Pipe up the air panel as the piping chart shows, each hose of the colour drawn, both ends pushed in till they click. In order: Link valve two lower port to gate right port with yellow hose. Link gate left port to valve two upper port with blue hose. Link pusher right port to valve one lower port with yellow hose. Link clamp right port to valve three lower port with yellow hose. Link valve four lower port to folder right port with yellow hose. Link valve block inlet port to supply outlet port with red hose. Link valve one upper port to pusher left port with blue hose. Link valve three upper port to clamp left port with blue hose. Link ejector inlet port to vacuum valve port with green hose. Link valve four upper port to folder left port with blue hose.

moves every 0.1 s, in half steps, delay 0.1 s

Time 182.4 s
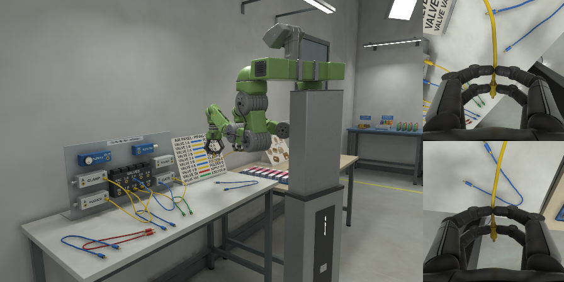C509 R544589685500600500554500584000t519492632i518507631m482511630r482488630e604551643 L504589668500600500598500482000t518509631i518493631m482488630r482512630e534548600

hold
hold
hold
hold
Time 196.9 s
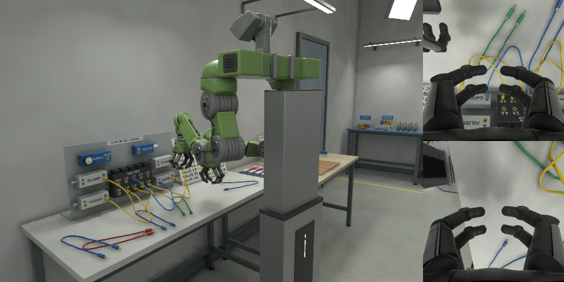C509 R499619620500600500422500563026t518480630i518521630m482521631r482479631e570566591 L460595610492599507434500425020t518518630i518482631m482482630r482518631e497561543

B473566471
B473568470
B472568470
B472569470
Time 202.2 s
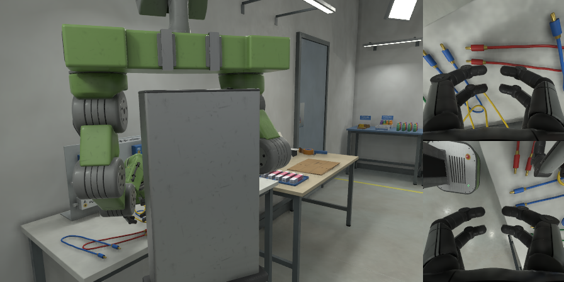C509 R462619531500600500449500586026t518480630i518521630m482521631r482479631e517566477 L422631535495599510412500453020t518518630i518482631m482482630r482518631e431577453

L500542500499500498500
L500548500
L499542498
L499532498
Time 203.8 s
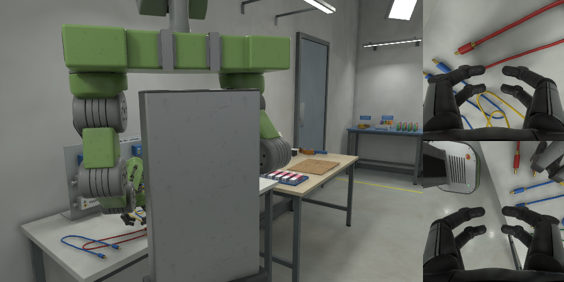C509 R462619531500600500449500586026t518480630i518521630m482521631r482479631e517566477 L421636541500600507400500498026t518521630i518479631m482479630r482521631e430577459

L507488501495582503500
L509486500495582503500
Re500498500 L507484501495580503500e500504518
L507486501496578502500
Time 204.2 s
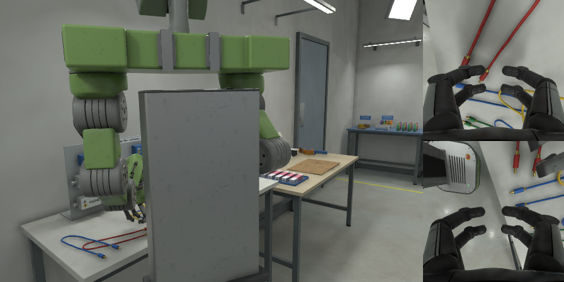C509 R462619531500600500449500586026t518480630i518521630m482521631r482479631e517566477 L422633541501600502421500561026t518521630i518479631m482479630r482521631e430577464

L506488499497566504500
L504490500499548503500
L504496498498526501500
hold
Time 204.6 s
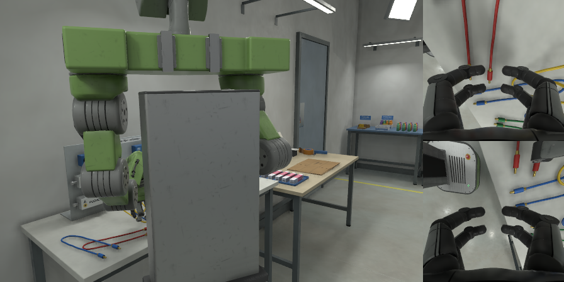C509 R462619531500600500449500586026t518480630i518521630m482521631r482479631e517566477 L423632541500600500447500585026t518521630i518479631m482479630r482521631e430577465

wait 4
L499498498
hold
hold
hold
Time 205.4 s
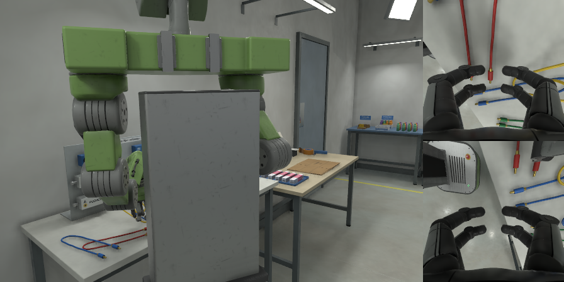C509 R462619531500600500449500586026t518480630i518521630m482521631r482479631e517566477 L423631541500600499448501586026t518521630i518479631m482479630r482521631e430577465

L503514496t500498500i500502500m500501500r500498500
L504530494501502502500t500495499i500505498m500505498r500495498
L505544493503504501500t500498500i500501500m500501500r500498500
L505548493i500501500
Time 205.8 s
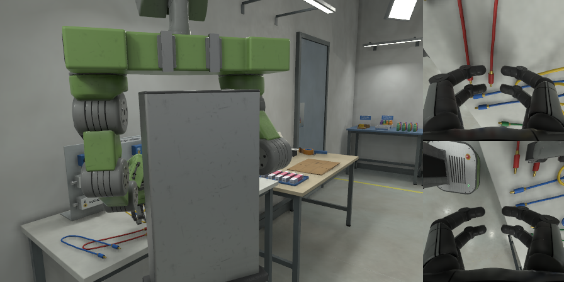C509 R462619531500600500449500586026t518480630i518521630m482521631r482479631e517566477 L424637541500600500450500586019t518517630i518482630m482482629r482518630e430579464

L504544494t500502501i500499501m500499501
L501532497
L501518497
L501508497
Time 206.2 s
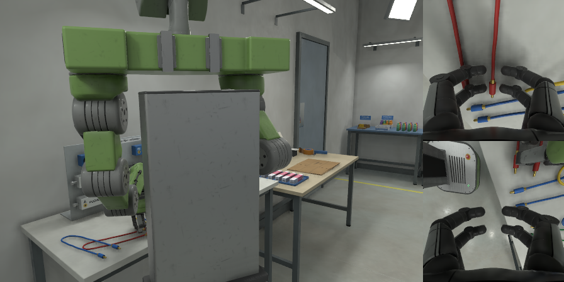C509 R462619531500600500449500586026t518480630i518521630m482521631r482479631e517566477 L424644540500600500450500587022t518519631i518481630m482481630r482519631e430581463

L501502497
Lt500497500i500503500m500502500r500497500
L499500498t500494500i500505500m500505500r500495500
hold
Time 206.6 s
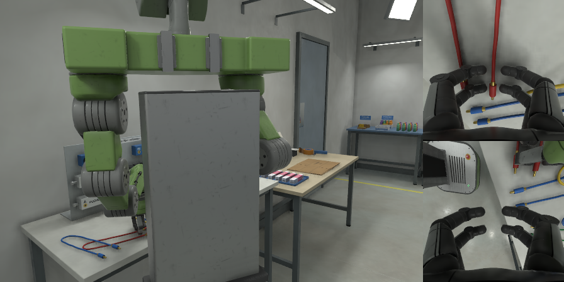C509 R462619531500600500449500586026t518480630i518521630m482521631r482479631e517566477 L424645540500600500450500587020t518518631i518482631m482482630r482518631e431581463

Lt500496500i500505500m500505500r500495500
Lt500497500i500505500m500505500r500495500
Lt500497500i500505500m500505500r500495500
Lt500497500i500505500m500499500r500500499
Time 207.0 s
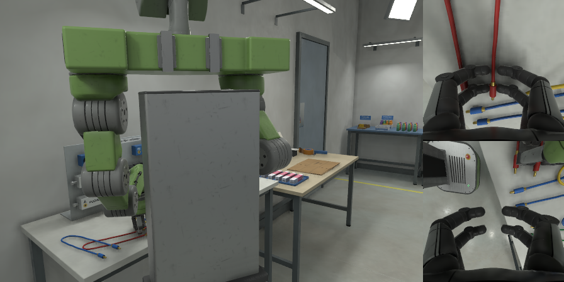C509 R462619531500600500449500586026t518480630i518521630m482521631r482479631e517566477 L424645540500600500450499587008t518512631i518488631m482487631r482513631e430581463

Lt500496499i500505500r500501499
Lt500496500i500505500m500499499
Lt500496500i500505500
Lt500495500i500506500
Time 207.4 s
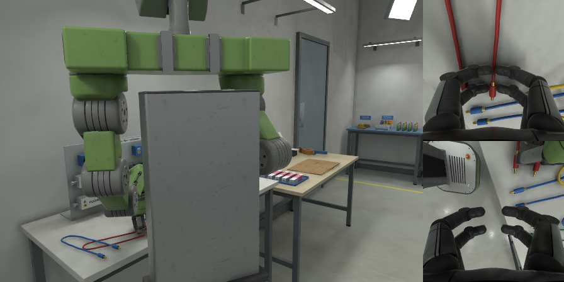C509 R462619531500600500449500586026t518480630i518521630m482521631r482479631e517566477 L424645540500600500450500587001t518509631i518492631m482486631r482513630e430581463

Lt500497499i500502499
Lt500491493i500514490m500513493r500487493
Lt500483486i500525479m500524484r500476484
Lt500478480i500532470m500530476r500470476
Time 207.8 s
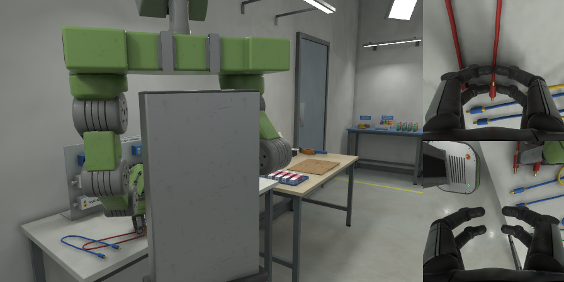C509 R462619531500600500449500586026t518480630i518521630m482521631r482479631e517566477 L424645540500600500450500587000t518508632i518492632m482488629r482511629e430581463

L502500499m500529477
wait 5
L501498497
L501492497
L499478498
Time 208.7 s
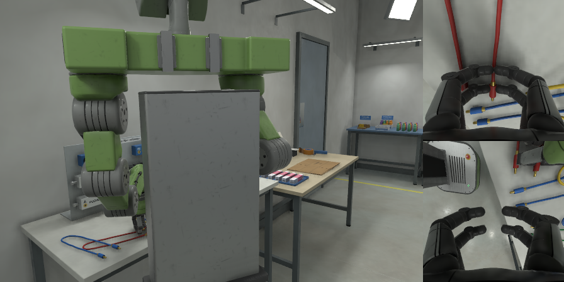C509 R462619531500600500449500586026t518480630i518521630m482521631r482479631e517566477 L424645540500600500450500587000t518508632i518492631m482488629r482511629e431581463

R499500498 L496462502500498500500
R483506497 L476458510500488500500
R462514494 L452460521500476500500
R430524494 L425472532500462500500
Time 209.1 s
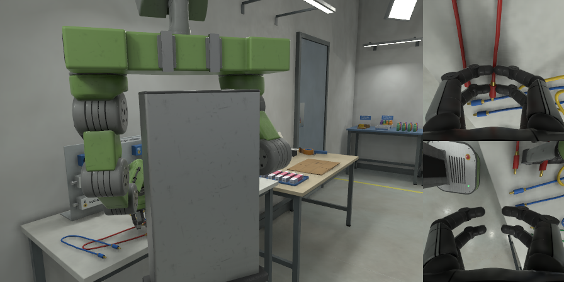C509 R461620531500600500449500586026t518480630i518521630m482521631r482479631e516566477 L422639541500600501447499585000t518508632i518492631m482488629r482511629e430580464

R405532493 L407482541498454501500
R394536492 L398486543498450501500i500532471
R397536490 L398486543500448500500
R412530489499500503500 L400484542503448501500
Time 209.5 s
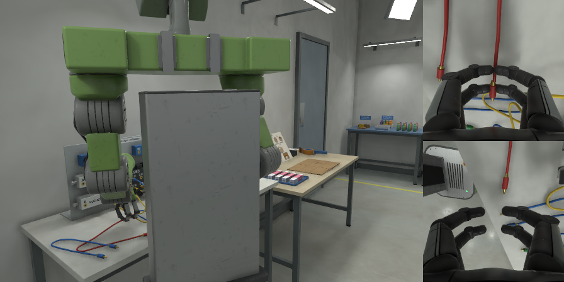C509 R443626530501600500449501586026t518480630i518521630m482521631r482479631e505567483 L404635549500600499423500564000t518508632i518492631m482488629r482511629e423574474

R436522491 L404484540501450502500
R466510494 L421486534501458502500
L443488525501470502500
L472492511502484504500
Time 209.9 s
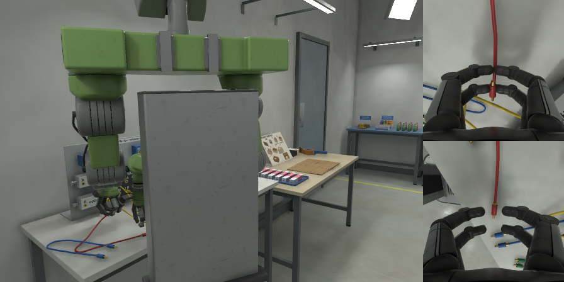C509 R429632528501600499449501586026t518480630i518521630m482521631r482479631e494566487 L382632558501600499405501531000t518508632i518492631m482488629r482511629e410563488

R504498498
Lm500529477
hold
hold
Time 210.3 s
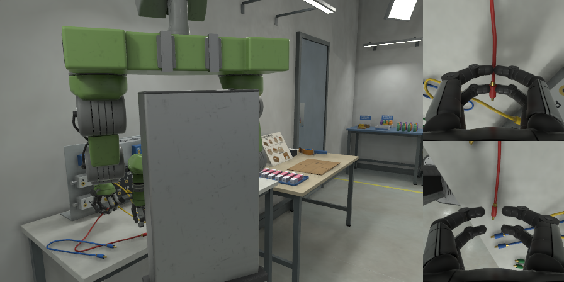C509 R429631528500600500449500586026t518480630i518521630m482521631r482479631e494566487 L380631559499600500404499526000t518508632i518492631m482488629r482511629e410562488

hold
L503498501
L504498500
hold
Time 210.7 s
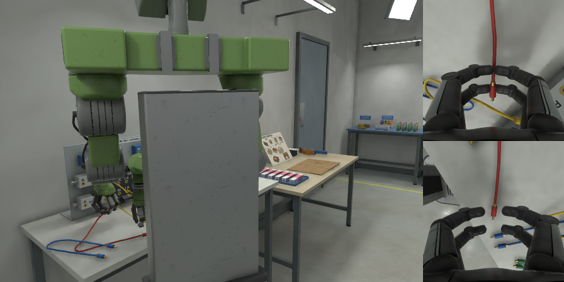C509 R429632528500600500449500586026t518480630i518521630m482521631r482479631e494566487 L379632560499600500404499526000t518508632i518492631m482488629r482511629e410562488

hold
hold
hold
R496514497500506500500t500501500i500498500m500498500r500502500
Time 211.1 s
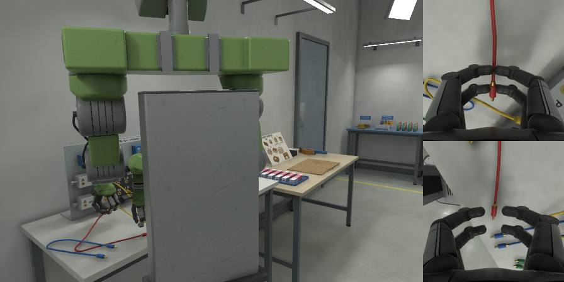C509 R429632528500600500449500586026t518480630i518521630m482521631r482479631e494566487 L380632560499600500404499526000t518508632i518492631m482488629r482511629e410562488

R491528495500512500500
R486540494502516499500
R484548494503516501500t500501500
R491544495501510502500
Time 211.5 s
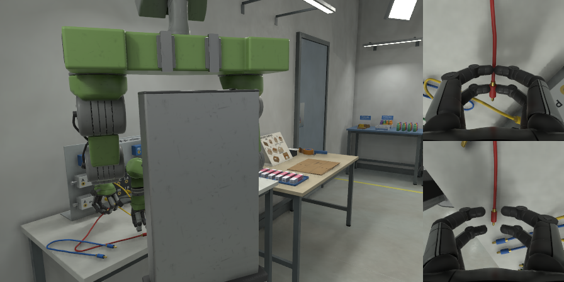C509 R426638528501600500457500590023t518480630i518519630m482519631r482481631e492568488 L380632560499600500404499526000t518508632i518492631m482488629r482511629e410562488

R498532496501504502500
R501520497
R502510499
R502504499
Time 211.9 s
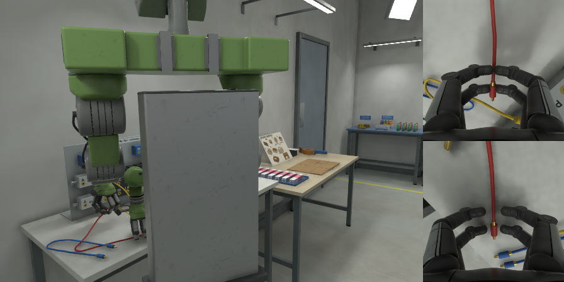C509 R425645527500600500460500592022t518481631i518519630m482519631r482481631e491569488 L380632560499600500404499526000t518508632i518492631m482488629r482511629e410562488

hold
hold
Rt500502500i500498500m500497500r500503500
Rt500504500i500495500m500495500r500505500
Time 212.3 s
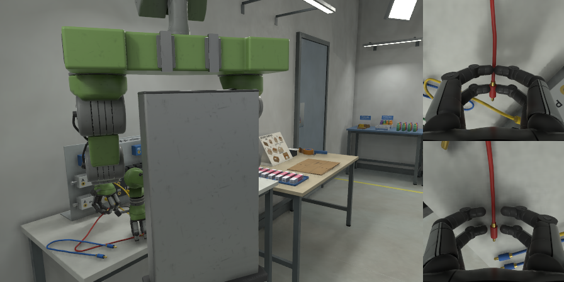C509 R425645527500600500460500591022t518481631i518519630m482519631r482481631e491570488 L380632560499600500404499526000t518508632i518492631m482488629r482511629e410562488

Rt500504500m500495500r500505500
Rt500504500i500495500m500495500r500505500
Rt500503500i500495500m500495500r500505500
Rt500503500i500495500m500495500r500505500
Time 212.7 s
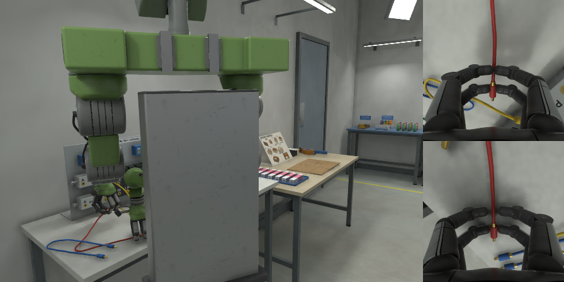C509 R425645527500600500460500591012t518486631i518514630m482514631r482486631e491570488 L380632560499600500404499526000t518508632i518492631m482488629r482511629e410562488

Rt500503500i500495500m500500499r500500499
Rt500504500i500495500r500499499
Rt500504500i500495500m500500499
Rt500504500i500495500
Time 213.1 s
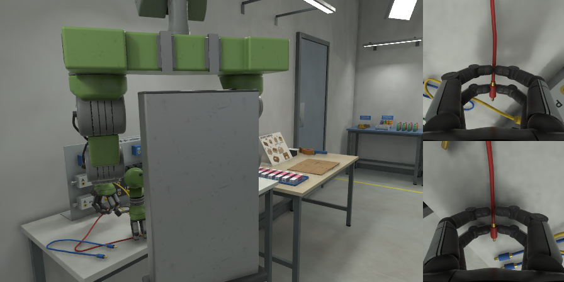C509 R425645527500600500460500591002t518490631i518508631m482514631r482486631e491570488 L380632560499600500404499526000t518508632i518492631m482488629r482511629e410562488

Rt500504500i500495500
Rt500505499i500494499
Rt500504497i500493496m500494498r500506498
Rt500513490i500481486m500481489r500518489
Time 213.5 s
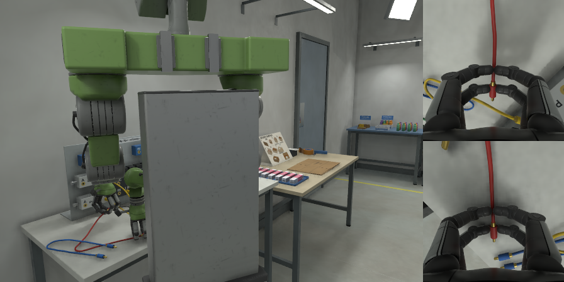C509 R425645527500600500460500591000t518491633i518507632m482513631r482486630e491570488 L380632560499600500404499526000t518508632i518492631m482488629r482511629e410562488

Rt500520483i500471474m500472479r500528479
Rt500522480i500469470m500470475r500530475
Ri500469471m500471476r500530476
Rt501522481i500469472
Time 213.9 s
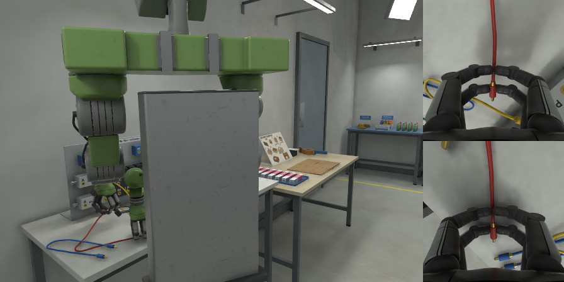C509 R425645527500600500460500591000t518491631i518507631m482510630r482488629e491570488 L380632560499600500404499526000t518508632i518492631m482488629r482511629e410562488

Rt501522482r500529477
hold
hold
hold
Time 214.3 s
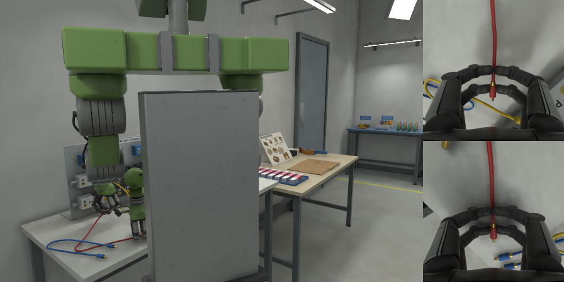C509 R425645527500600500460500591000t518491632i518507631m482510630r482488629e491570488 L380632560499600500404499526000t518508632i518492631m482488629r482511629e410562488

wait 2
R504494498
R504482498
R502468499
R502460499
R502462499
